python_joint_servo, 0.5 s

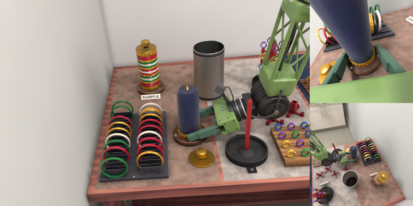R joints 15 52 116 121 63 11, 926 -43 879, 73 59 -34, 63 -78 0, 77. Torso joints 630. Base. Camera 464 584 1515, 56 -60 -57, -77 -63 -10
arm.servo_j([0.263, 0.903, 2.021, 2.116, 1.098, 0.195])
arm.gripper.move(0.077)
torso.move(0.630)
base.move(0.000, 0.000, 0.000)

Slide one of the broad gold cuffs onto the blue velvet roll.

arm.servo_j([0.263, 0.868, 2.024, 2.102, 1.080, 0.226])
arm.gripper.move(0.079)
